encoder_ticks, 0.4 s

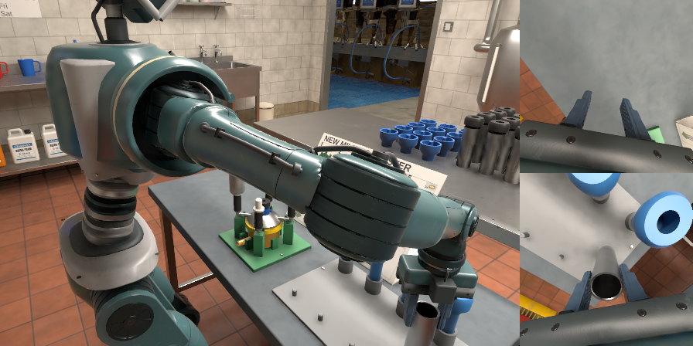R joints 74 84 -98 96 -95 66 -37, 371 -491 112, 0 0 -100, 77 -64 0, 43. L joints 93 72 -117 116 80 -68 -82, 369 330 134, 0 0 -100, 79 -62 0, 46. Torso joints 434. Base. Camera -132 -722 601, 50 76 -40, 84 -55 1
2892,3000,927,3139,972,2803,1628,43,3103,2863,720,3371,2957,1273,1116,46,434,0,0,2048

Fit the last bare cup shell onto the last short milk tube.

2924,3027,966,3220,965,2876,1678,33,3103,2863,719,3370,2957,1274,1115,46,434,0,0,2048
